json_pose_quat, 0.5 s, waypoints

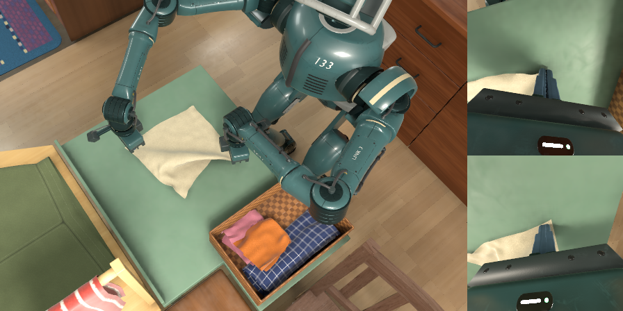R 583 -172 13, 0 0 -100, 3 -100 0, 0. L 360 34 22, -1 -1 -100, 42 91 -1, 1. Base. Camera 734 437 1212, -28 -31 -91, -79 61 4
{"right": {"position": [0.583, -0.172, 0.013], "rotation": [0.000, 1.000, 0.017, 0.002], "gripper": 0.000}, "left": {"position": [0.360, 0.034, 0.022], "rotation": [0.005, -0.213, -0.977, 0.004], "gripper": 0.001}, "base": [0.000, 0.000, 0.000]}

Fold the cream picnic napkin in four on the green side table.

{"right": {"position": [0.583, -0.172, 0.010], "rotation": [0.001, 1.000, 0.018, 0.001]}, "left": {"position": [0.359, 0.035, 0.019], "rotation": [0.006, -0.213, -0.977, 0.004], "gripper": 0.016}}
